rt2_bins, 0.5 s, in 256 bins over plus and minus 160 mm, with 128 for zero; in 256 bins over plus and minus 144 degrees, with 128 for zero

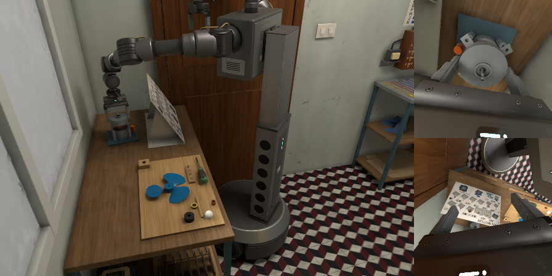R 311 45 534, -1 0 -100, -97 24 1, 110. L 591 425 123, 0 0 -100, 61 79 0, 92. Base. Camera -556 1379 842, 45 -73 -52, -85 -52 -2

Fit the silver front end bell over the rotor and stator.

0 128 128 128 128 128 128 0 128 127 120 128 128 128 64 128 128 128
